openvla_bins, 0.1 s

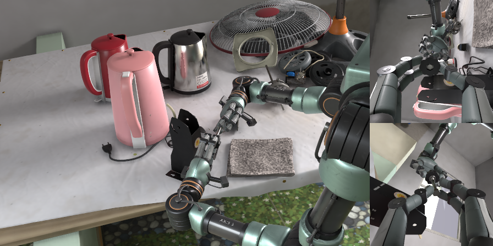R 102 18 1394, -37 53 -76, 50 -57 -65, 6, tips 0 -4 142, 12 22 147, -12 18 146. L 76 59 1340, 36 -66 66, 3 72 70, 25, tips 0 21 145, 12 -22 146, -12 -20 146. Camera 1004, -9 -81 -58

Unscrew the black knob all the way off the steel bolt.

128 128 128 128 128 128 0 128 128 128 128 128 128 128 128 128 129 128 128 113 156 100 19 128 129 128 128 128 128 128 127 128
